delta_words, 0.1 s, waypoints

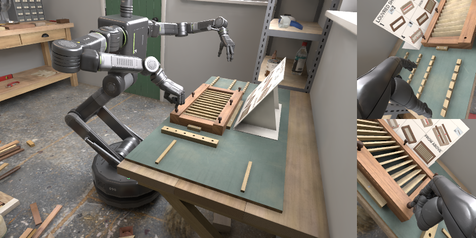R 15 462 988, 10 99 4, 99 -10 -7, 0, tips 21 44 80, 18 45 124, 6 43 74, -10 40 66, -22 39 59. L 319 368 1581, 0 100 0, -44 0 90, 96, tips 15 12 123, 24 -106 124, 6 -106 125, -10 -40 66, -22 -39 60. Base. Camera 1333, 2 47 88, 100 -5 0

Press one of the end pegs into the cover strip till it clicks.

R left 3 down 16 tipaway 1 tipleft 1t500500500i500503501m500500500r500500500l500500500 L right 1 near 1 tipaway 1t500500500i500500500m500500500r500500499l500500500 B500501500
